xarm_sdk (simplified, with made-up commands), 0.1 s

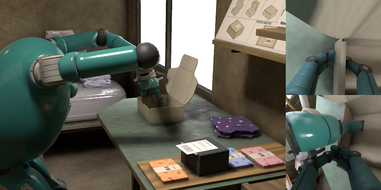R 523 79 87, 24 60 -77, 13 -80 -58, 0, tips 0 0 142, 12 1 144, -12 -5 141. L 605 79 26, 32 -11 -94, -6 -99 10, 4, tips 0 20 144, 12 -1 145, -12 -1 145. Base. Camera -38 -1553 571, 31 91 -27, 95 -32 0
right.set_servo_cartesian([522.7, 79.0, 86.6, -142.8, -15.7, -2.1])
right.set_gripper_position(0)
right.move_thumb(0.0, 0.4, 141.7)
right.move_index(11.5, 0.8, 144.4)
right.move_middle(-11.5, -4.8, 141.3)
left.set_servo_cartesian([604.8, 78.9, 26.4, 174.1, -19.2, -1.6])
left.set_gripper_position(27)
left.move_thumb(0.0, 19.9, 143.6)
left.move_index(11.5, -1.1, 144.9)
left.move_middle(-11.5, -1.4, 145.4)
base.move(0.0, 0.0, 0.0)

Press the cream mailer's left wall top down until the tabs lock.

right.set_servo_cartesian([522.8, 73.1, 69.5, -143.0, -15.7, -2.1])
right.move_thumb(0.0, 4.4, 139.7)
right.move_index(11.5, -3.2, 142.4)
right.move_middle(-11.5, -1.8, 143.3)
left.set_servo_cartesian([604.7, 78.4, 26.6, 173.9, -19.2, -1.6])
left.set_gripper_position(45)
left.move_thumb(0.0, 21.9, 143.6)
left.move_index(11.5, -3.1, 144.9)
left.move_middle(-11.5, -3.4, 145.4)
base.move(0.0, -0.1, 0.0)
